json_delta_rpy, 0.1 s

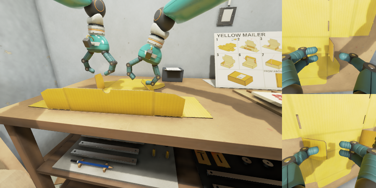R 624 99 49, -1 37 -93, -7 93 37, 47, tips 0 -33 129, 12 31 130, -12 31 130. L 618 271 78, 1 7 -100, -1 100 7, 50, tips 0 32 129, 12 -35 132, -12 -34 132. Base. Head 10 20. Camera 189 16 157, 93 16 -34, 17 -99 0

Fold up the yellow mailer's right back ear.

{"right": {"position": {"x": -2.2, "y": -4.1, "z": 13.6}, "rotation": {"roll": -1.6, "pitch": -0.2, "yaw": 0.0}}, "left": {"position": {"x": -6.8, "y": -0.7, "z": 3.5}, "grip": 0.38}}
